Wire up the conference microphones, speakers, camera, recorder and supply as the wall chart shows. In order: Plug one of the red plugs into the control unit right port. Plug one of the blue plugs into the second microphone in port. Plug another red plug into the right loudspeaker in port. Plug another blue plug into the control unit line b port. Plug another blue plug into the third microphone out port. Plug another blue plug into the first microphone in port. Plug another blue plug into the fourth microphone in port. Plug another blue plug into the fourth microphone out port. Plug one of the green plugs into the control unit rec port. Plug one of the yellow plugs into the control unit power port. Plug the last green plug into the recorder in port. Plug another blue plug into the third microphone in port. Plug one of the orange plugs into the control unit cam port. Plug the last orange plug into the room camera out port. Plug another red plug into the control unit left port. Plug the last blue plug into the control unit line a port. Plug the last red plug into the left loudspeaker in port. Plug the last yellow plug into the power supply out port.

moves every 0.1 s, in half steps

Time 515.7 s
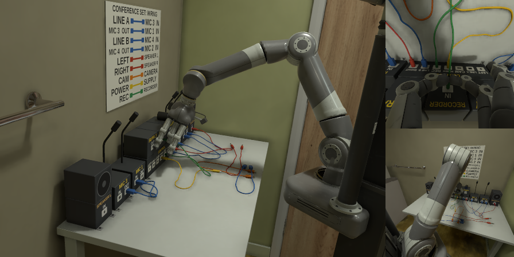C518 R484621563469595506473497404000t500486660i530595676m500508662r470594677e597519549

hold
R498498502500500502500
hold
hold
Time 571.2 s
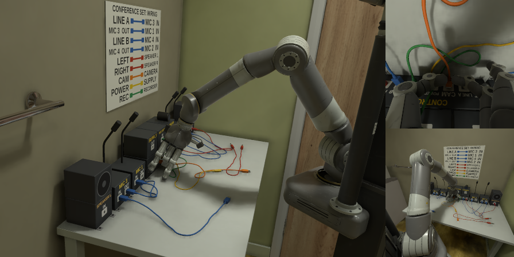C518 R480641554466594508473499404008t500483659i530593677m500514661r470593677e575523505

R493500503500498500500t500510494i500502499m500484491r500501500
Rt500512493m500482489
Rt500513492m500480488
R496500501t500514491m500478486
Rt500515491m500477486
Rt500519488i500501500m500471480r500501499
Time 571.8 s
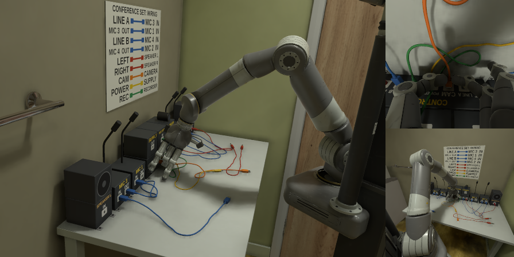C518 R480642554466594508474499404008t500483659i530594676m500514661r470594677e575523505

R494500501500498500500t500521486m500468476
R492500501500494500500t500522485
R488500502500488500500i500499500m500467476
R483498504500486502500
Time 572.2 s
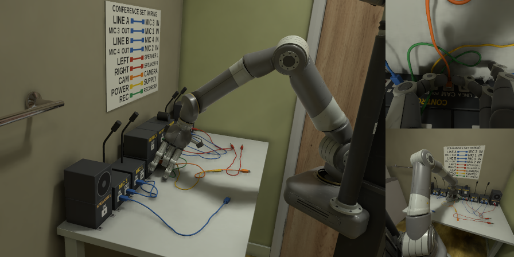C518 R480642554466594507478500403008t500483659i530595676m500514661r470595676e574523507

R477498503500488502500r500499500
R471498504500492500500
R467500505
R461500506
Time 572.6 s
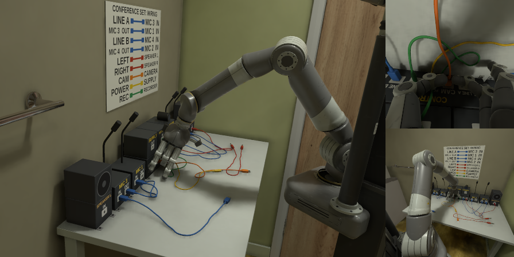C518 R478641555465594506482500402008t500483659i530594676m500514662r470594676e573524509

R463502507
R463502507
hold
R465502507
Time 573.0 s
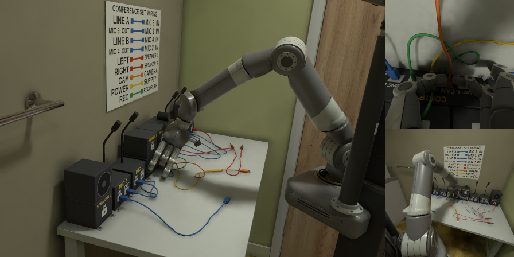C518 R477641555465593506483500401009t500483659i530594676m500515662r470593676e573524509

hold
hold
Rt500521486i500502500m500467476r500501500
R467502507t500512492i500511495m500479486r500512495
R473502506t500500498i500518490m500496495r500518491
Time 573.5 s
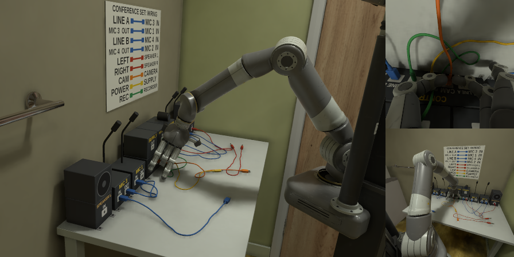C518 R477641555465593506483500401009t500483658i530600674m500515661r470597675e573524509

R479500505t500494500i500525484m500505498r500527483
R488500502t500494500i500522485m500506499r500523484
R500500502t500494500m500507501r500518486
R506496499t500495500m500504501
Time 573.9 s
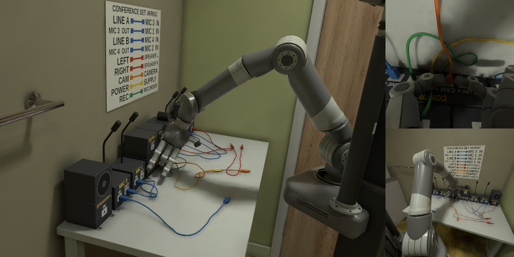C518 R477641555463593506482500402020t500478658i530623659m500521660r470624658e574523509

R508492499i500502498m500501501r500503498e499498492
R512486498m500499500
R517480494
R529476492500502498500i500503497r500499501
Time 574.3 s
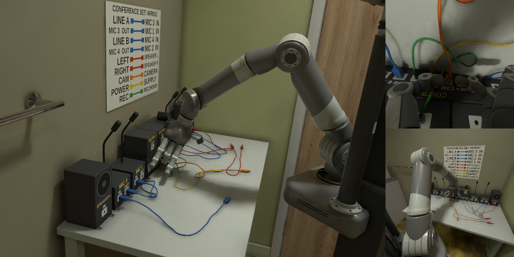C518 R480637554465593506483500401023t500475658i530622659m500521660r470625656e576521508

R540474490500506498500
R552478490500514498500t500501500
R560482491498524498500
R564486493498536498500t500502500
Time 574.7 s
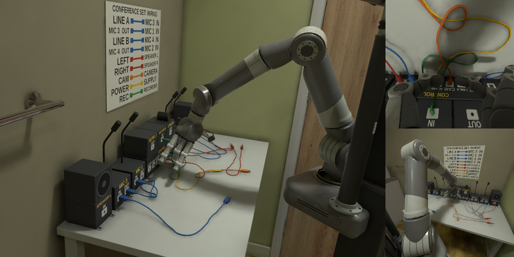C518 R492633552466594510469499405022t500476658i530622659m500521660r470625657e586515504

R563490497498548498500
R563494499499556496500e528494446
R562496503499560496500e519502438
R562496503499562496500
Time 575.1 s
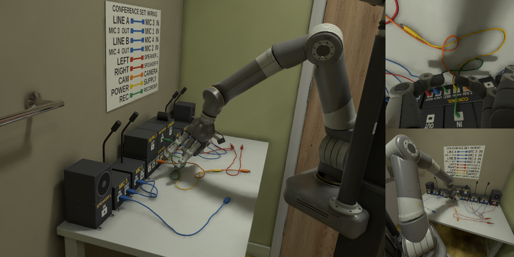C518 R507631552475594521432498427021t500477658i530622659m500521660r470625657e594513494

R562496503499564496500
R560496505499564496500
R558498505499562496500
R556496506498562498500e491524440
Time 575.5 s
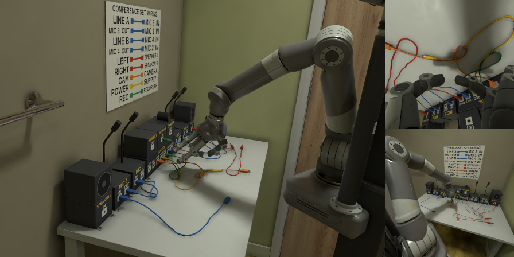C518 R520630553488595528406498467021t500477658i530622659m500521660r470625657e596514483

R551496508498564498500
R545496507498564498500
R541496510498562498500
R541496512498562500500
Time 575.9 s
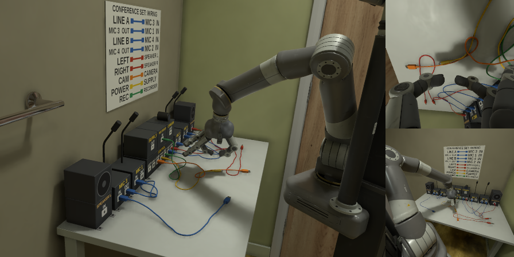C518 R531629555503596529401498516021t500477658i530622659m500521660r470625657e592521472

R539498512498562500500
R539498512496562499500e463532478
R539496512496562499500e464530484
R537496512498560502500e467528489
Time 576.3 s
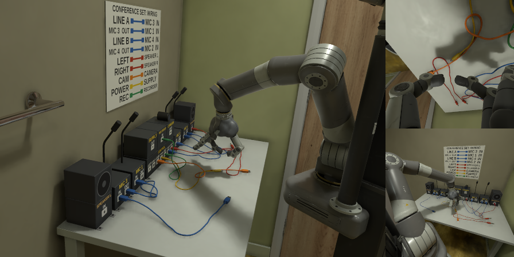C518 R540629557515596522420498560021t500477658i530622659m500521660r470625657e585527467

R539496512498560502500
R539496510498562502500
R539496512498562502500
R539496512498562502500
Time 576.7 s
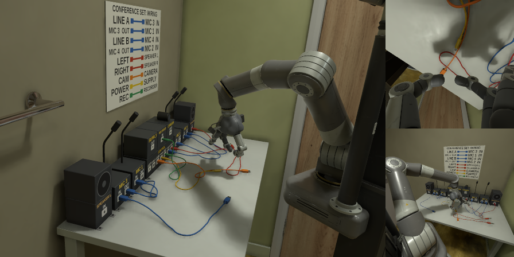C518 R549628560521597512457498590021t500477658i530622659m500521660r470625657e578532467

R539496512500560502500
R537500510500558502500e467524507
R535504507498554502500e466524509
R529508508500544500500e472520510
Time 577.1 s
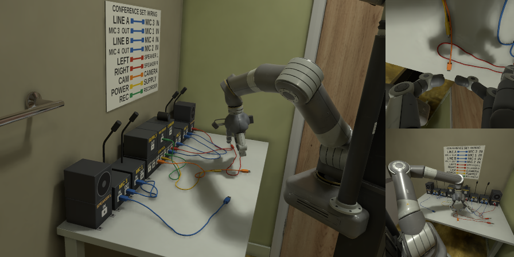C518 R557628561523597502500498600021t500477658i530622659m500521660r470625657e572537468

R521512507500534500500e478516509
R514514504500522500500
R510514503500512500500
R506510501500506500500
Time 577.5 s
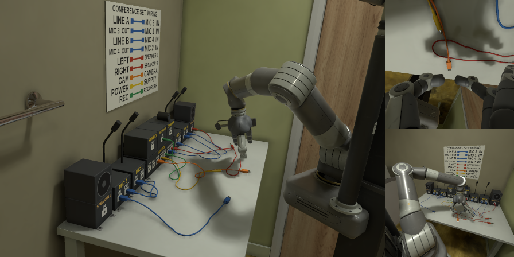C518 R560631562522597498516498599021t500477658i530622659m500521660r470625657e568540470

R502506500
R500504500
hold
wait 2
R500502500
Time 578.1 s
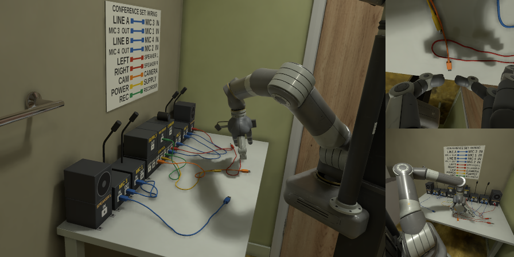C518 R560632562523597498516498599021t500477658i530622659m500521660r470625657e567540470

R500506500
R498516500500498500500
R498528500
R498538500500498502500
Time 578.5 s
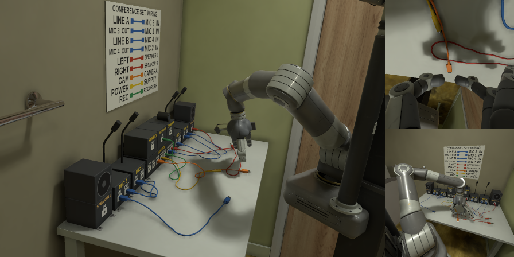C518 R559635562523597498515498599021t500477658i530622659m500521660r470625657e566542470

R498542500500496502500
R498542498
R500538500
R500530500
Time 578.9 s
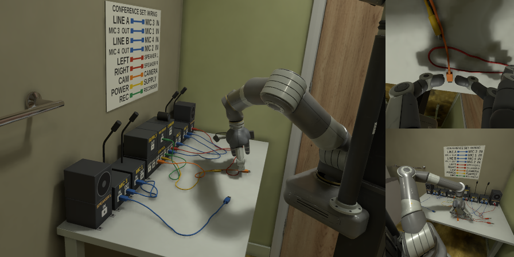C518 R559645562522597498513499599021t500477658i530622659m500521660r470625657e562546471

R500524500
R500518500e490516497
R500512500
R500510500i500503497
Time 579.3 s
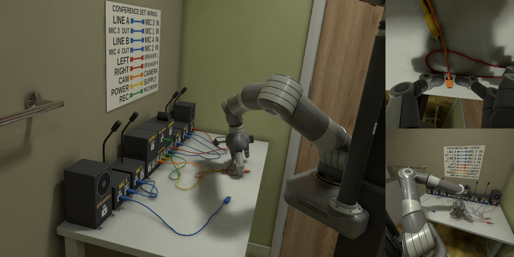C518 R559648562522598500513497599021t500477658i530624658m500521660r470625657e561549470

Ri500503497
Ri500503497
Ri500503497
Rm500501501
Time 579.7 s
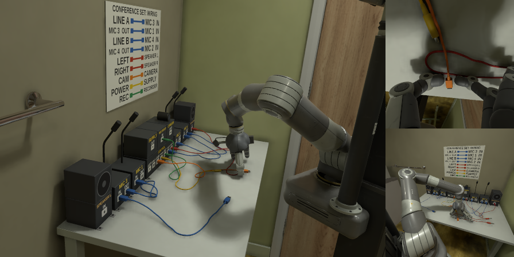C518 R559649562522598500513497599020t500477658i530625656m500520659r470625657e560549470

R500504498i500502497m500501502
Rt500504500i500500499m500497502
Rt500505500i500499500m500496501
hold
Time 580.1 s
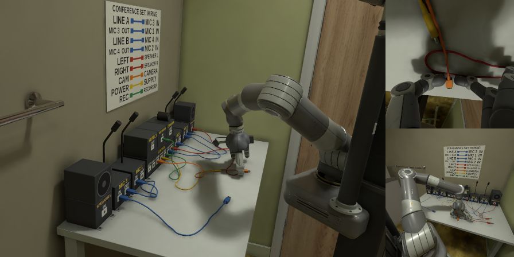C518 R559649562522598500513497599015t500480658i530624657m500518660r470625657e560549470

Rt500504500m500501500
Rt500503500
Rt500503500
Rt500504500
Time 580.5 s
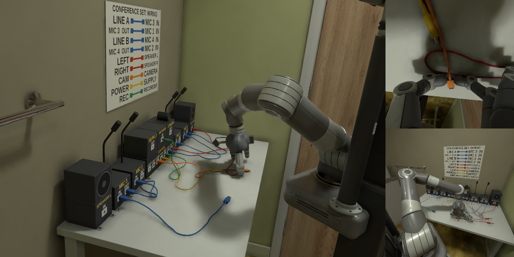C518 R559649562522598501513497599012t500483658i530624657m500519659r470625657e560549470

Rt500501500
Rt500501499i500499501m500497500r500498502
Rt500503498i500496504m500493498r500494505
Rt500505496i500491508m500490496r500493506
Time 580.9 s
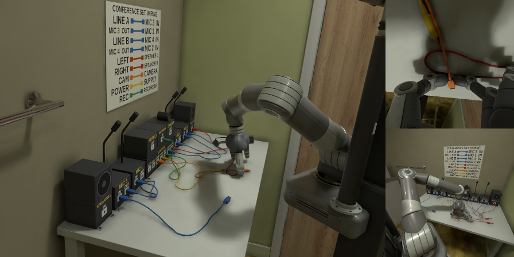C518 R559649562522598501513497599010t500484658i530625657m500517659r470622660e560549470

Ri500489509r500493506
Rt500506497m500491496r500492506
Ri500490508r500492506
Ri500492507r500492506
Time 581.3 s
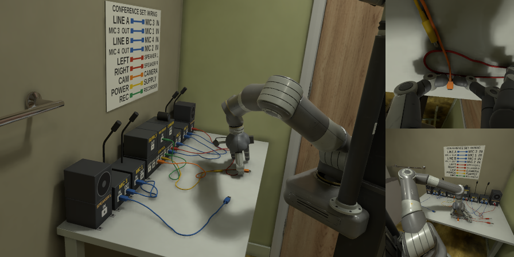C518 R559649562522598501513496599009t500485658i530624658m500517659r470613667e560549470

Rm500491496r500492505
Rr500493505
Ri500490508r500496502
Rr500496502
